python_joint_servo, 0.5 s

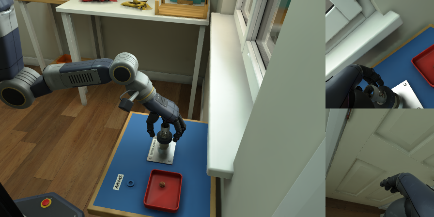R joints 1 34 -9 103 0 -100 8, 533 -162 1025, 0 0 -100, 100 0 0, 96, tips 15 -12 123, 21 106 124, 4 106 125, -13 107 122, -28 104 102. L joints 37 4 -9 97 4 -64 -6, 448 376 827, 0 0 -100, -93 -37 0, 55, tips 15 -12 124, 24 -81 125, 6 -82 125, -10 -40 66, -21 -39 59. Torso joints 639. Base. Camera 674 -67 1325, -37 69 -62, 87 49 3
right.servo_j([0.023, 0.595, -0.151, 1.805, 0.005, -1.753, 0.133])
right.gripper.move(0.096)
right.move_thumb(0.015, -0.012, 0.123)
right.move_index(0.021, 0.106, 0.124)
right.move_middle(0.004, 0.106, 0.125)
right.move_ring(-0.013, 0.107, 0.122)
right.move_little(-0.028, 0.104, 0.102)
left.servo_j([0.638, 0.063, -0.152, 1.697, 0.077, -1.116, -0.109])
left.gripper.move(0.055)
left.move_thumb(0.015, -0.012, 0.124)
left.move_index(0.024, -0.081, 0.125)
left.move_middle(0.006, -0.082, 0.125)
left.move_ring(-0.010, -0.040, 0.066)
left.move_little(-0.021, -0.039, 0.059)
torso.move(0.639)
base.move(0.000, 0.000, 0.000)

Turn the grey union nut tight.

left.servo_j([0.558, 0.057, -0.195, 1.701, -0.200, -1.135, 0.341])
left.move_thumb(0.014, -0.011, 0.124)
left.move_index(0.024, -0.082, 0.125)
left.move_middle(0.006, -0.082, 0.126)
